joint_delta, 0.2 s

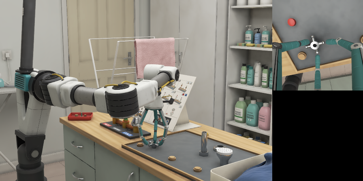R joints 111 86 -97 114 -86 97 -14, 405 -390 920, 0 0 -100, -73 -68 0, 51, tips 0 -32 199, 28 16 199, -27 16 200. Torso joints 272. Base. Camera -575 -1607 1430, 58 79 -18, 81 -59 -1

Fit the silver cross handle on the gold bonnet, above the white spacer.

R492504496504494488500492t500504500i496498500m504497500 B500500500
